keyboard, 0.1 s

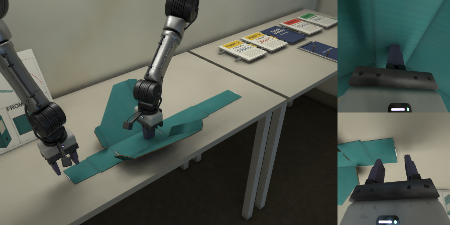R -307 722 800, 10 99 8, -75 13 -64, 50. L -67 766 1004, 0 100 0, -65 0 76, 0. Base. Camera 781, 0 56 83, 100 0 0

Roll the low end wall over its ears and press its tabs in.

R> a14 f2 s11 k2 j2 z5
